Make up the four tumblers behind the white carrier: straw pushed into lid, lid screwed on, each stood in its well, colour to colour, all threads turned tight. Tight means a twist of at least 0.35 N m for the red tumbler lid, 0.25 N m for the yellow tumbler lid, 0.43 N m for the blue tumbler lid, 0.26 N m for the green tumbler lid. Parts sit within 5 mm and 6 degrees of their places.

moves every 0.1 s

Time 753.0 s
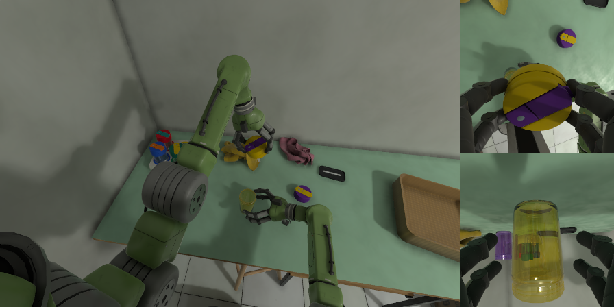C547 R523685354421543543452499412089t519448647i518552647m482552647r482447647e556643254 L523615369530595497591470470061t519538646i518460646m482463646r482537646e476581303

R486505505 Li502555476m502551478r502449477
R493501502 Li502555476m502551478r502449477
Li502555476m502551478r502449477
Li502555476m502551478r502449477
Li502555476m502551478r502449477
Rt500502500i500499500m500499500r500502500 Li502555476m502551478r502449477
Rt500508500i500494500m500494500r500507500 Li502555476m502551478r502449477
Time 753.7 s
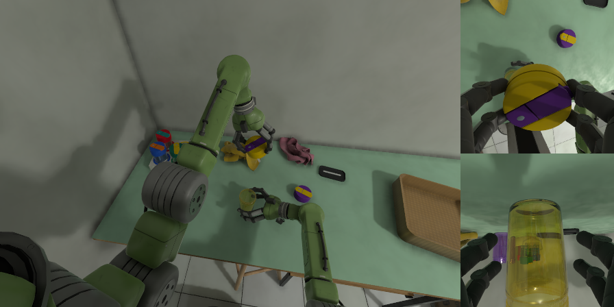C547 R520687356421543543452499412088t519448647i518552647m482552647r482448647e555643255 L523615369530595497591470470061t519538646i518460646m482463646r482537646e476581303

Rt500512500i500489500m500489500r500512500 Li502555476m502551478r502449477
Ri500489500m500489500r500512500 Li502555476m502551478r502449477
Rt500506500i500489500m500489500r500512500 Li502555476m502551478r502449477
Rt500503500i500488500m500488500r500512500 Li502555476m502551478r502449477
Rt500504500i500490500m500494500r500505500 Li502555476m502551478r502449477
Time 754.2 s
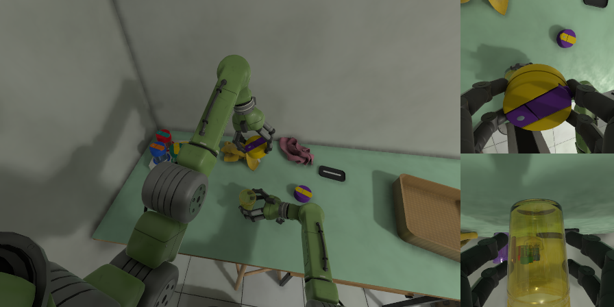C547 R520687356421543543452499412062t519461647i518538647m482539647r482462647e555643255 L523615369530595497591470470061t519538646i518460646m482463646r482537646e476581303

Rt500504500i500500499m500501500r500499500 Li502555476m502551478r502449477
Rt500512498i500484497m500484497r500518497 Li502555476m502551478r502449477
Rt500527492i500463487m500462487r500540487 Li502555476m502551478r502449477
Rt500539485i500446474m500445474r500555474 Li502555476m502551478r502449477
R499494499i500446473m500446473r500554473 Li502555476m502551478r502449477
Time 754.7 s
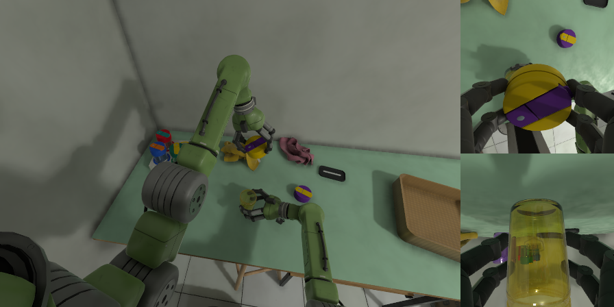C547 R520686356421543543452499412056t519464646i518536646m482536646r482464646e555643255 L523615369530595497591470470061t519538646i518460646m482463646r482537646e476581303

R500486500m500447474r500553474 Li502555476m502551478r502449477
R504474504501504497500 Li502555476m502551478r502449477
R509465509503509493500 Li502555476m502551478r502449477
R518460518505517487500 Li502555476m502551478r502449477
R526460526507525482500 Li502555476m502551478r502449477
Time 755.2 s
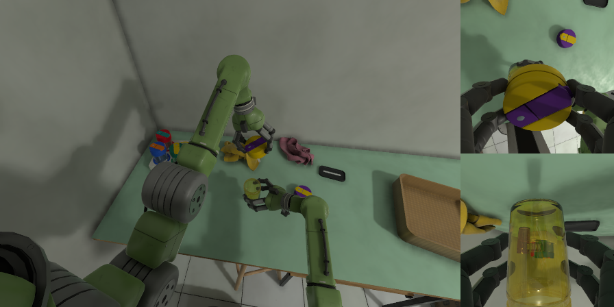C547 R526671363436551558438511422056t519464646i518536646m482536646r482464646e554642250 L523615368530595497591470470061t519538646i518460646m482463646r482537646e476581303

R530459529511529482500 Li502555476m503551478r502449477
R530460527513528484500 Li502555476m503551478r502449477
R522466520511521489500 Li502555476m503551478r503449477
R511475511508512494500 Li502555476m503551478r503449477
R504487504504506497500 Li502555476m503551478r503449477
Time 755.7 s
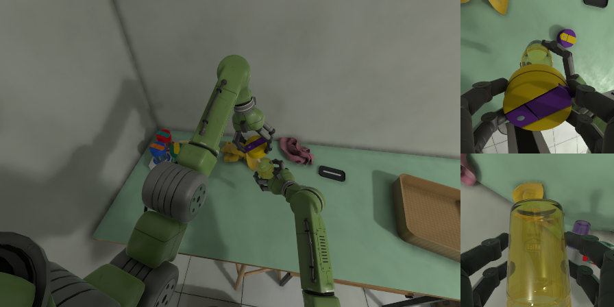C547 R538655374472548583420536453056t519464646i518536646m482536646r482464646e552640246 L523615369530595497591470470061t519538646i518460646m482463646r482537646e476581303

R501495500 Li502555476m503551478r503449477
Li502555476m503551478r503449477
Li503555476m503551478r503449477
L500500498500499500500i503555476m503551478r503449477
R497494499 L502504497499488499500i503555476m503551478r503449477
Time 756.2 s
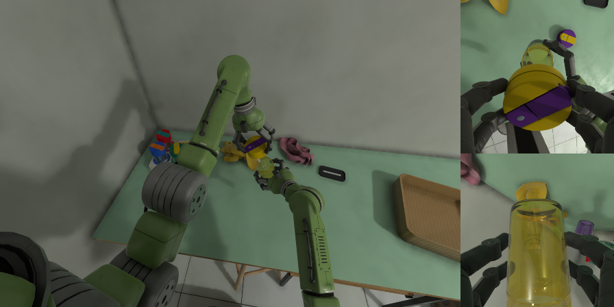C547 R538654374474548584419537454056t519464646i518536646m482536646r482464646e552640246 L523615368530595498591470472061t519538646i518460646m482463646r482537646e476581303

R495486498e500498502 L506511496499474499500i503555476m503551478r503449477e500517489
R493481497e499495502 L509518495501476500500i503555476m503551478r503449477
R492481496 L511522496505487503500i503555476m503551478r503449477
R495487497 L510520498506495503500i503555476m503551478r503449477
R498495499 L508516500504498502500i503555476m503551478r503449477
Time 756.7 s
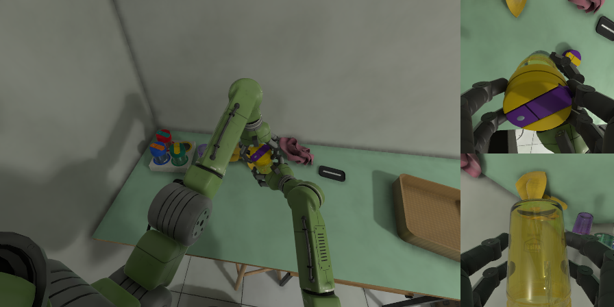C547 R535647373474548584419537454056t519464646i518536646m482536646r482464646e552638246 L528624368528596510596473497061t519538646i518460646m482463646r482537646e477590297

L505511501i503555476m503551478r503449477
L503508500i503555476m503551478r503449477
L501504500i503555476m503551478r503449477
L500502499i503555476m503551478r503449477
L499500500i503555476m503551478r503449477
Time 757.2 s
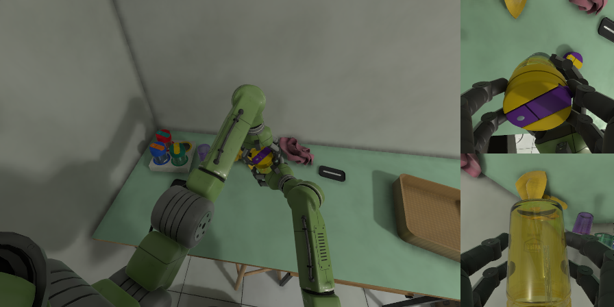C547 R535647373474548584419537454056t519464646i518536646m482536646r482464646e552638246 L530628368527596511596473498061t519538646i518460646m482463646r482537646e478593296

L497500502i503555476m503551478r503449477
L497500504i503555476m503551478r503449477
L497500504i503555476m503551478r503449477
L498500503498501498500i503555476m503551478r503449477
L498502502494503496500i503555476m503551478r503449477
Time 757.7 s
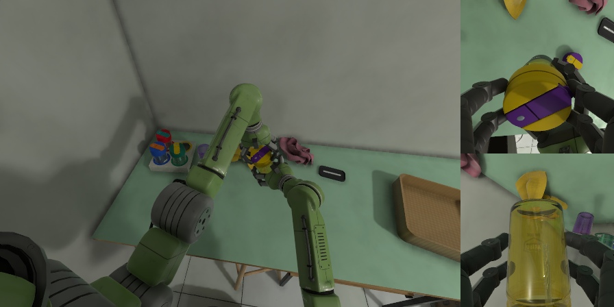C547 R535647373474548584419537454056t519464646i518536646m482536646r482464646e552638247 L529629370528595510596472497061t519538646i518460646m482463646r482537646e478592298

L498503502492504496500i503555476m503551478r503449477
L499503502492504496500i503555476m503551478r503449477
L500504501494503496500i503555476m503551478r503448477
L501504500496502497500i503555476m503551478r503448477
L502504499i503555476m503551478r503449477
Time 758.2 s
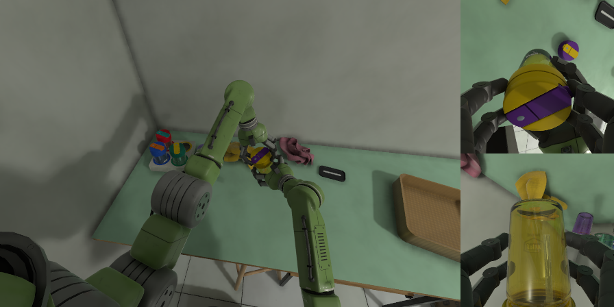C547 R535647373474548584419537454056t519464646i518536646m482536646r482464646e552638246 L529631371535594496594465495061t519538646i518460646m482463646r482537646e477589304

L502504499i503555476m503551478r503449477
L502504498i503555476m503551478r503449477
L501503498i503555476m503551478r503449477
L501502499i503555476m503551478r503449477
Li503555476m503551478r503449477
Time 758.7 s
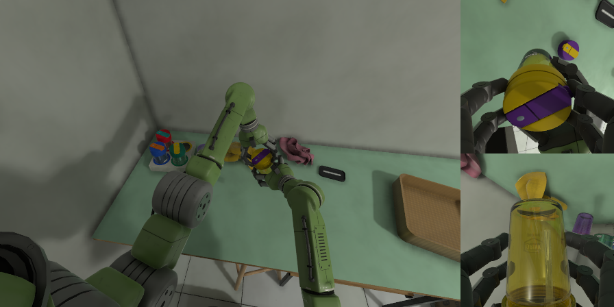C547 R535647373474548584419537454056t519464646i518536646m482536646r482464646e552638246 L530633371535594496594465495061t519538646i518460646m482463646r482537646e477590304

Li503555476m503551478r503449477
Li503555476m503551478r503449477
Li503555476m503551478r503449477
R499496498500499499500 L500500499502504500500i503555476m503551478r503449477
R499496498500498499500 L500500499504510501500i503555476m503551478r503449477
R499497499500497499500 L501501499508518502500i503555476m503551478r503449477
R499497499499496499500e500499503 L501501498510524504500i503555476m503551478r503449477e506508502
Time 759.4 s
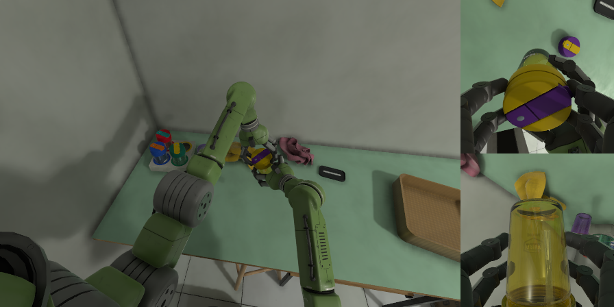C547 R535647373472549583421537452056t519464646i518536646m482536646r482464646e552638247 L530633371533594496592467481061t519538646i518460646m482463646r482537646e478590305

R499497499498494499500 L501501498513532505500i503555476m503551478r503449477
R500497499498493499500 L501501498515539506500i503555476m503551478r503449477
R500497499497493499500 L501501498517544506500i503555476m503551478r503449477
R500496499497492499500 L501501498518547507500i503555476m503551478r503449477
R499496499497492499500e502496509 L500501497519548507500i503555476m503551478r503449477e506520495
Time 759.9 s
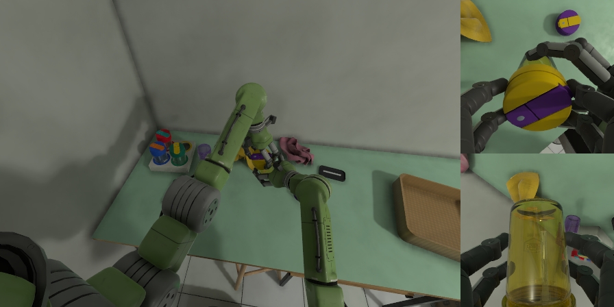C547 R535647373464553577428536441056t519464646i518536646m482536646r482464646e553637251 L530633371522597503559489420061t519538646i518460646m482463646r482537646e481595304

R499497499497492498500e503496514 L500502497519548507500i503555476m503551478r503449477e503514496
R499497500497492498500 L499501497519548507500i503555476m503551478r503449477
R499496500497491499500 L499501498519549507500i503555476m503551478r503449477
R500498500497492499500 L499502498518549508500i503555476m503551478r503449477
R500498500497492499500 L499501498518548508500i503555476m503551478r503449477
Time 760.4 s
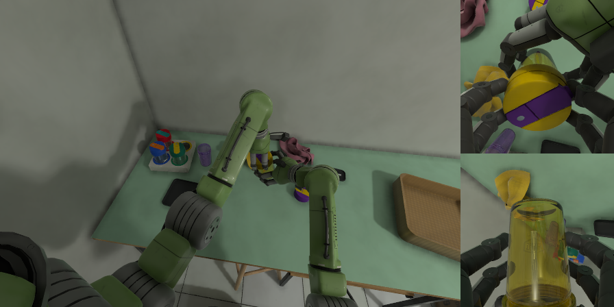C547 R535646373455558568438534429056t519464646i518536646m482536646r482464646e554634258 L529632371519596519476523406061t519538646i518460646m482463646r482537646e482604299

R500498500497492499500 L499502498518548507500i503555476m503551478r503449477
R500498500497492499500 L498501498518548507500i503555476m503551477r503449477
R500498500497492499500 L498501498518549508500i503555476m503551478r503449477
R500498500497492499500 L498501499518549508500i503555476m503551478r503449477
R500498500497492498500 L498501499518548508500i503555476m503551478r503449477
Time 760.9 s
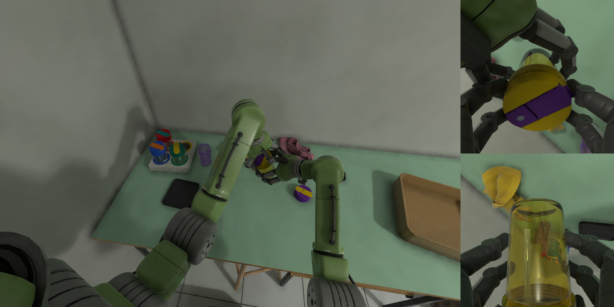C547 R535646373446562557450531419056t519464646i518536646m482536646r482464646e556631265 L530632371529591530413538469061t519538646i518460646m482463646r482537646e479614295

R500498500497492498500 L497500499518548508500i503555476m503551478r503449477
R500498500497492499500 L498500499518548508500i503555476m503551478r503449477
R501499500497492499500 L498500500518548508500i503555476m503551478r503449477
R501499500497492498500 L498500500518548508500i503555476m503551478r503449477
R501499500497492498500 L498500500518548508500i503555476m503551478r503449477
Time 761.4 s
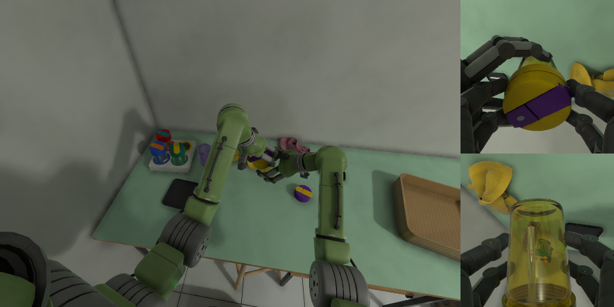C547 R535646374440566545463527411056t519464646i518536646m482536646r482464646e558627272 L530632371543586528421522557061t519538646i518460646m482463646r482537646e475620295

R500499499497492498500 L498499500518548508500i503555476m503551478r503449477
R501499499497493499500 L499499500518548508500i503555476m503551478r503449477
R501499499497492499500 L499499500518548508500i503555476m503551478r503449477
R500499499497492498500 L499499500519547508500i503555476m503551478r503449477
R500499499497492498500 L499498500519547508500i503555476m503551478r503449477
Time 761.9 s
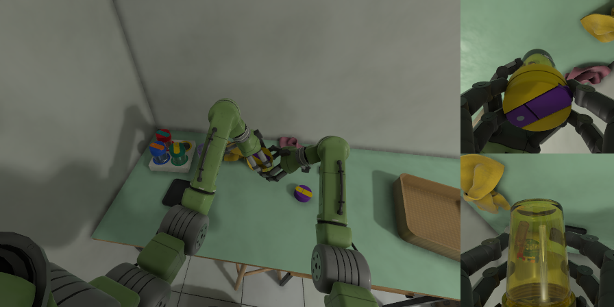C547 R535646374436570533476523406056t519464646i518536646m482536646r482464646e560622279 L530632371551585514493488599061t519538646i518460646m482463646r482537646e474619301

R500499499497492499500 L499498500518547508500i503555476m503551478r503449477
R500499499498494499500 L500498500515540506500i503555476m503551478r503449477
R500500499498495499500 L500498499511529504500i503555476m503551478r503449477
L499498498508519503500i503555476m503551477r503449477
R500499498499497499500 L499498499506514503500i503555476m503551477r503449477
